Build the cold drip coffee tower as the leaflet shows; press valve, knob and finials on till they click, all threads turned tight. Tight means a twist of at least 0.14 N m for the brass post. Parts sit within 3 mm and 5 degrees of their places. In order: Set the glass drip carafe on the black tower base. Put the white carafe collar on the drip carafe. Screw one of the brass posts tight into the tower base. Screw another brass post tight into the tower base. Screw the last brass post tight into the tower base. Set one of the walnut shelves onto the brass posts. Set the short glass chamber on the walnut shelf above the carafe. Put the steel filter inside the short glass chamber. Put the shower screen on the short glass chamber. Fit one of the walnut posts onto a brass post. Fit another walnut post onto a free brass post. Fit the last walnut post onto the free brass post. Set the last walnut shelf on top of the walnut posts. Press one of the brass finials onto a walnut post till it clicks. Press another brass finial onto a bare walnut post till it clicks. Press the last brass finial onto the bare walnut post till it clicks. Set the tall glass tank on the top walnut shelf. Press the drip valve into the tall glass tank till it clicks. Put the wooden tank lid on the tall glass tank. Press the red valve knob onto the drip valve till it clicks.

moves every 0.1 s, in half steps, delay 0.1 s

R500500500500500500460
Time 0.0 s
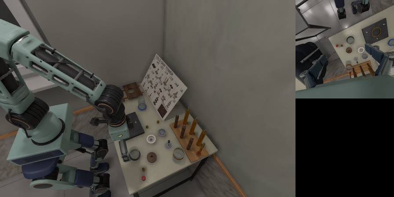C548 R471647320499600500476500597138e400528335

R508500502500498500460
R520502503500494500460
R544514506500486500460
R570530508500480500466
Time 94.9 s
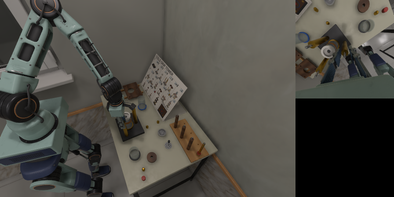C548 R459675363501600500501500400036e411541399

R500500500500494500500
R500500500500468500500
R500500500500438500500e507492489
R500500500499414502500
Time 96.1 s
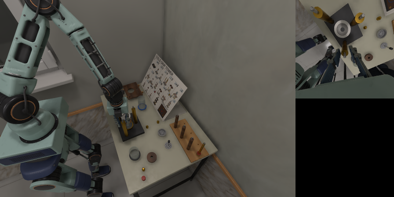C548 R459675363499600501597501523036e417532387

R500500500500388500500
R500500500500390500500
R500500500500390500500
R501500498502390501500
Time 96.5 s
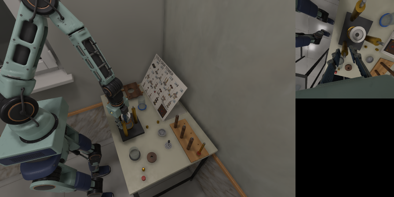C548 R459675363499600500547500588036e421528379

R498500499502390501500e517488467
R500500500500390500500
R498500501500390500500
R500498500500390500500
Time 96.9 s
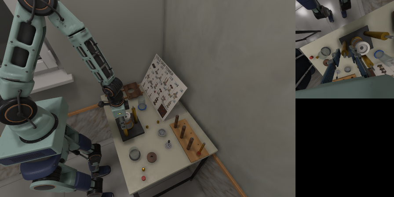C548 R459675363498600500466500594036e425525372

R501498498500388500500
R500500500502388501500
R500500500502392501500
R500500500500392500500
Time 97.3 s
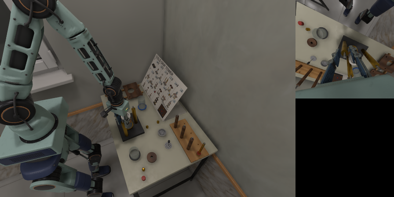C548 R459675363498600500403498526036e429523361

R500500500500390500500
R500500500502390501500e511498474
R500500500502390501500
R500500500500390500500
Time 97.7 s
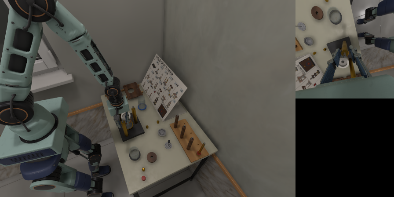C548 R459675363498600499416498446036e431522356

R500500500501390498500
R500500500502390499500
R500500500502394501500
R500500500500408500500
